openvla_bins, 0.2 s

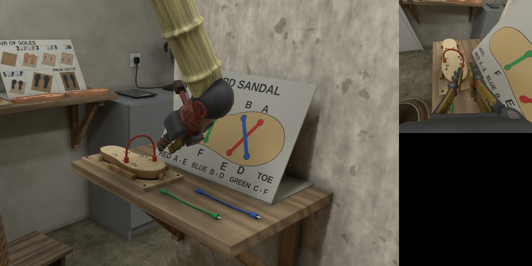R -81 28 1038, -38 34 86, 85 -23 47, 14. Camera 407, 4 -96 -26

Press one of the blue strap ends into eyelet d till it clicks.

132 130 126 110 100 106 27
